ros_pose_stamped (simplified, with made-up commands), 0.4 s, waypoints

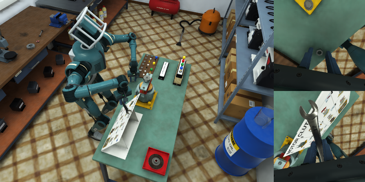R 427 -298 1100, -1 0 -100, -66 -75 0, 17. L 330 219 777, -2 1 -100, -86 -50 1, 35. Base. Camera 730 -1039 2150, -18 63 -76, 95 32 4
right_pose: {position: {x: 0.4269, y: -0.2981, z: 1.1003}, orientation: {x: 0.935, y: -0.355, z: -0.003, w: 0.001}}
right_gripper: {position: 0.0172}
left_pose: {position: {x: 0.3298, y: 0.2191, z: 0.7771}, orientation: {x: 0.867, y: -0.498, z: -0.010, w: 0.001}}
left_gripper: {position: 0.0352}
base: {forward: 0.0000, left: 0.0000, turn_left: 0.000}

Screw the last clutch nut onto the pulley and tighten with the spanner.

right_pose: {position: {x: 0.4268, y: -0.2981, z: 1.1007}, orientation: {x: 0.935, y: -0.355, z: -0.003, w: 0.001}}
right_gripper: {position: 0.0000}
left_pose: {position: {x: 0.3298, y: 0.2191, z: 0.7741}, orientation: {x: 0.867, y: -0.498, z: -0.008, w: 0.001}}
left_gripper: {position: 0.0002}
